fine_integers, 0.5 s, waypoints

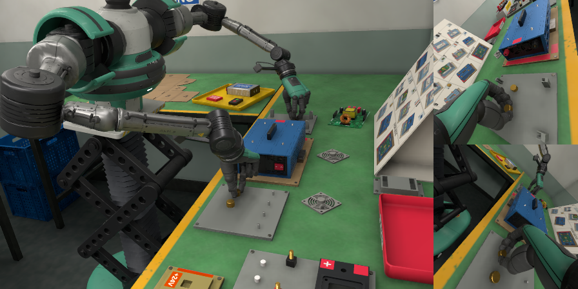R 413 -194 24, 0 0 -100, 2 100 0, 9, tips 15 33 124, 24 57 126, 7 58 126, -10 43 56, -22 42 51. L 465 315 22, 0 2 -100, -66 75 1, 8, tips 15 -34 124, 25 -57 125, 5 -58 125, -10 -43 56, -22 -42 51. Base. Camera 670 -931 492, -34 85 -41, 94 34 -8
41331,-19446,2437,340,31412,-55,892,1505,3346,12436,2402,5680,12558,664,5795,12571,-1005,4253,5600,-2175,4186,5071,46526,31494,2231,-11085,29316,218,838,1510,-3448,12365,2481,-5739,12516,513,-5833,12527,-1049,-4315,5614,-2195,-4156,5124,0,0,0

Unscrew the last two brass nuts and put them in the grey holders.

41348,-19392,2422,285,31402,-54,0,1685,5187,11820,2153,4651,12155,615,4887,12162,-1052,4203,5666,-2135,4187,5066,46524,31356,2196,-7921,30303,214,0,1808,-4930,11860,2185,-4751,12122,565,-5047,12133,-1070,-4345,5599,-2121,-4072,5203,-10,-6,1
